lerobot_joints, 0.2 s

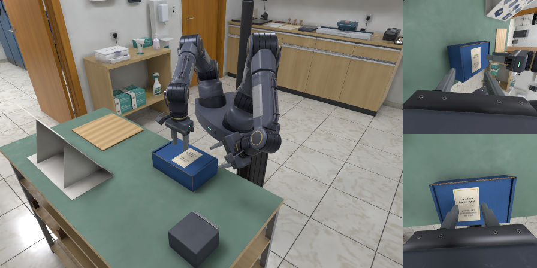R joints -54 70 -3 54 -9 73 34, 411 252 158, 0 0 -100, 39 -92 0, 49. L joints 38 22 -27 94 37 87 -62, 339 434 197, 30 -70 -64, 13 -64 76, 62. Torso joints 576. Base. Camera 723 1102 770, -37 -77 -53, -90 43 0
{"right_j1.pos": -54.2, "right_j2.pos": 69.8, "right_j3.pos": -3.3, "right_j4.pos": 53.7, "right_j5.pos": -9.3, "right_j6.pos": 72.7, "right_j7.pos": 33.5, "right_grip.pos": 44, "left_j1.pos": 37.5, "left_j2.pos": 21.6, "left_j3.pos": -27.4, "left_j4.pos": 93.6, "left_j5.pos": 37.3, "left_j6.pos": 86.7, "left_j7.pos": -61.7, "left_grip.pos": 56, "t1.pos": 575.5, "forward.pos": 0.0, "left.pos": 0.0, "turn_left.pos": 0.0}

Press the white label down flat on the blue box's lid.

{"right_j1.pos": -55.0, "right_j2.pos": 62.0, "right_j3.pos": -3.4, "right_j4.pos": 63.8, "right_j5.pos": -9.4, "right_j6.pos": 70.6, "right_j7.pos": 34.2, "right_grip.pos": 74, "left_j1.pos": 38.7, "left_j2.pos": 20.3, "left_j3.pos": -28.1, "left_j4.pos": 91.9, "left_j5.pos": 36.2, "left_j6.pos": 89.9, "left_j7.pos": -61.4, "left_grip.pos": 82, "t1.pos": 575.5, "forward.pos": 0.0, "left.pos": -0.1, "turn_left.pos": 0.0}
